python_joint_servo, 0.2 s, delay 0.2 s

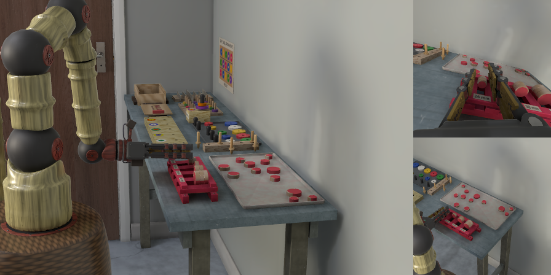R joints -47 -1 60 111 -114 82 -25, 513 157 74, 95 -29 -7, -26 -92 29, 31. Torso joints 81. Base. Camera -275 -1408 600, 47 84 -27, 88 -48 1
arm.servo_j([-0.828, -0.021, 1.051, 1.940, -1.998, 1.430, -0.443])
arm.gripper.move(0.031)
torso.move(0.081)
base.move(0.000, 0.000, 0.000)

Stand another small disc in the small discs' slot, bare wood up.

arm.servo_j([-0.673, -0.219, 1.005, 1.969, -2.058, 1.083, -0.029])
arm.gripper.move(0.036)
